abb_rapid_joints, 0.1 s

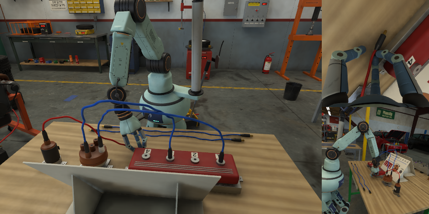R joints -9 30 120 -129 -29 100, 392 169 32, -1 40 -92, 74 61 26, 20, tips 0 -34 147, 8 5 146, -9 5 147. Torso joints 271. Base. Camera 900 594 555, -76 -48 -44, -53 85 -1
MoveAbsJ [-9.2,29.9,119.7,-128.6,-28.9,100.0], vmax, fine, tool0;
g_MoveTo 19.6;
Set_thumb [0.0,-33.7,147.0];
Set_index [8.0,5.3,146.4];
Set_middle [-8.8,5.0,146.9];
Set_torso [270.6];
Set_base [0.0,0.0,0.0];

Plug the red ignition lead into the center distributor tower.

MoveAbsJ [-8.1,30.7,120.0,-122.2,-30.3,103.5], vmax, fine, tool0;
g_MoveTo 19.8;
Set_index [9.1,5.3,147.4];
Set_middle [-8.3,4.8,146.9];
Set_base [-0.1,0.1,0.0];
